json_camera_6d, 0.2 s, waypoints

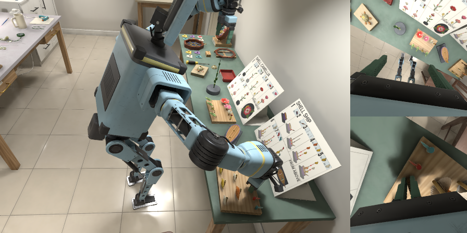R 342 321 961, -8 74 66, -74 40 -54, 10. L 263 -438 1194, -8 74 66, 33 65 -69, 110. Base. Camera 890, 8 -74 -66
{"right": {"position": [0.342, 0.321, 0.961], "rotation": [0.669, 0.534, -0.517, -0.739, 0.402, -0.540], "gripper": 0.010}, "left": {"position": [0.263, -0.438, 1.194], "rotation": [0.941, -0.166, 0.296, 0.331, 0.647, -0.687], "gripper": 0.110}, "base": [0.000, 0.000, 0.000]}

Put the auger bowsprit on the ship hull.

{"right": {"position": [0.343, 0.317, 0.959], "rotation": [0.669, 0.534, -0.517, -0.739, 0.403, -0.540], "gripper": 0.000}, "left": {"position": [0.263, -0.438, 1.194], "rotation": [0.941, -0.166, 0.296, 0.331, 0.647, -0.687], "gripper": 0.110}, "base": [0.000, 0.000, 0.000]}
